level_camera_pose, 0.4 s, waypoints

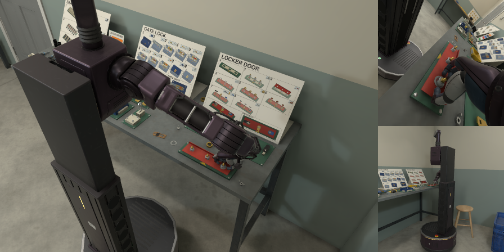R 145 987 805, 0 100 0, -81 0 59, 22, tips 14 15 91, 14 63 92, 5 37 63, -9 34 55, -18 33 49. Base. Camera 1803, 0 68 73, 100 0 0
R536747451500600500419500559022t500500500i500500500m500500500r500500500l500500500 B500500500

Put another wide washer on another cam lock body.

R535738454500600500421500562022i500499500m500500499l500500501
